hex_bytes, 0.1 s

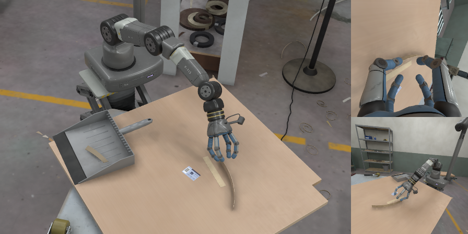R 229 1222 1059, 26 68 -69, -50 -51 -70, 44, tips 0 -28 123, 29 0 123, 0 29 123, -29 0 123. Camera 1300, 3 70 71, 100 -5 0

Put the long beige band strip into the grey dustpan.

7F37EC823800800800AA880081E7FE7DF8007FB8007D7802823800802
